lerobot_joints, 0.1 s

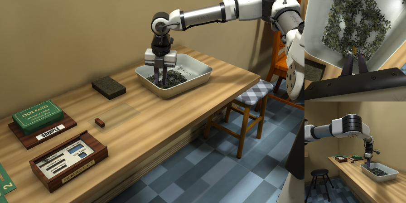R joints 37 100 -102 98 -82 77 96, 757 100 830, 0 0 -100, -60 -80 0, 17. Torso joints 596. Base. Camera -69 535 1375, 74 -36 -57, -44 -90 -1
{"j1.pos": 36.6, "j2.pos": 99.6, "j3.pos": -102.0, "j4.pos": 97.9, "j5.pos": -82.1, "j6.pos": 76.9, "j7.pos": 96.2, "grip.pos": 15, "t1.pos": 595.8, "forward.pos": 0.0, "left.pos": 0.0, "turn_left.pos": 0.0}

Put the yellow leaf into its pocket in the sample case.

{"j1.pos": 36.3, "j2.pos": 98.5, "j3.pos": -103.3, "j4.pos": 96.4, "j5.pos": -83.1, "j6.pos": 75.9, "j7.pos": 97.5, "grip.pos": 15, "t1.pos": 595.7, "forward.pos": -0.1, "left.pos": 0.0, "turn_left.pos": 0.0}
